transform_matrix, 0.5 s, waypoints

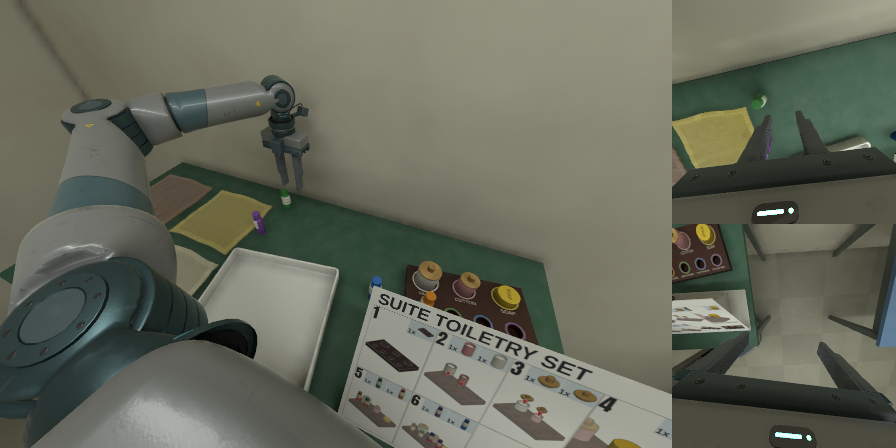R 341 -495 374, 0 0 -100, 0 -100 0, 128. L 549 511 155, 0 -1 -100, 13 -99 1, 44. Base. Head 34 46. Camera 120 46 601, 57 39 -72, 57 -82 0
right matrix: 1.000 0.000 -0.002 0.341 0.000 -1.000 0.002 -0.495 -0.002 -0.002 -1.000 0.374; gripper: 0.128
left matrix: 0.991 0.135 -0.001 0.549 0.135 -0.991 -0.010 0.511 -0.002 0.010 -1.000 0.155; gripper: 0.044
base: 0.000 0.000 0.000
head: 0.601 0.800

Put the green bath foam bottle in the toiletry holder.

right matrix: 1.000 0.000 -0.001 0.341 0.000 -1.000 0.002 -0.495 -0.001 -0.002 -1.000 0.374
left matrix: 0.979 0.202 0.003 0.561 0.202 -0.979 -0.002 0.575 0.002 0.002 -1.000 0.100
base: 0.000 0.000 -0.001
head: 0.598 0.800
